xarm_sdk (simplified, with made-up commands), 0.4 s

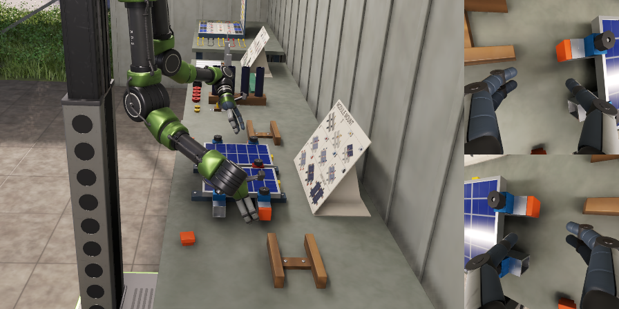R 396 -307 92, 37 37 -85, 20 -93 -32, 77, tips 0 -48 145, 12 46 146, -12 47 147. L 396 341 86, 39 -30 -87, -23 -95 22, 78, tips 0 48 146, 12 -46 146, -12 -48 146. Base. Camera 264 -1612 845, 5 91 -41, 100 -4 5
right.set_servo_cartesian([395.5, -307.2, 92.4, -159.6, -24.8, 3.1])
right.set_gripper_position(521)
right.move_thumb(0.0, -47.6, 145.4)
right.move_index(11.5, 46.5, 146.4)
right.move_middle(-11.5, 47.1, 146.6)
left.set_servo_cartesian([395.6, 341.2, 85.9, 165.8, -25.7, -7.3])
left.set_gripper_position(526)
left.move_thumb(0.0, 48.2, 145.8)
left.move_index(11.5, -46.4, 146.4)
left.move_middle(-11.5, -47.5, 146.5)
base.move(0.0, 0.0, 0.0)

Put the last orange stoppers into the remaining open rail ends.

right.set_servo_cartesian([343.7, -309.4, 96.1, -194.0, -15.9, 64.7])
right.set_gripper_position(527)
right.move_thumb(0.0, -47.9, 145.4)
right.move_index(11.5, 46.6, 146.4)
right.move_middle(-11.5, 47.1, 146.5)
left.set_servo_cartesian([339.4, 346.9, 91.9, 197.0, -9.9, -66.7])
left.set_gripper_position(530)
left.move_thumb(0.0, 48.5, 145.8)
left.move_index(11.5, -46.7, 146.4)
left.move_middle(-11.5, -48.1, 147.1)
